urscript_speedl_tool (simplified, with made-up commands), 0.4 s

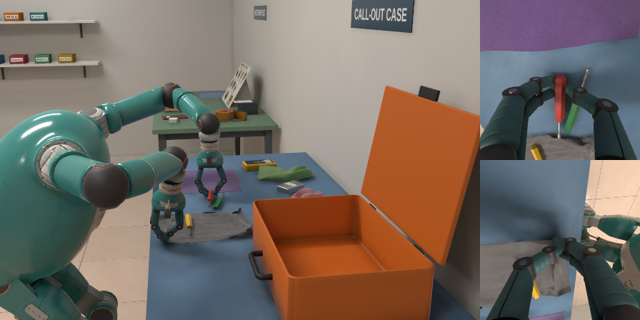R -212 594 1352, -17 97 18, -98 -14 -14, 0, tips 0 -3 145, 12 -4 144, -12 4 147. L -104 591 1712, 0 100 0, 100 0 -2, 14, tips 0 16 145, 12 -16 146, -12 -15 146. Base. Camera 1419, 0 27 96, 100 1 0

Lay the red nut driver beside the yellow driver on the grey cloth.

right: speedl(in_tool([0.000, 0.000, 0.000, 0.00, 0.00, 0.00]), a=5)
right: rq_move(255)
right: set_thumb([0.000, 0.000, 0.000])
right: set_index([0.000, 0.000, 0.000])
right: set_middle([0.000, 0.000, 0.000])
left: speedl(in_tool([-0.035, -0.013, -0.042, 0.05, 0.00, -0.02]), a=5)
left: rq_move(255)
left: set_thumb([0.000, 0.000, 0.000])
left: set_index([0.000, 0.000, 0.000])
left: set_middle([0.000, 0.000, 0.000])
set_base([0.000, 0.000, 0.000])
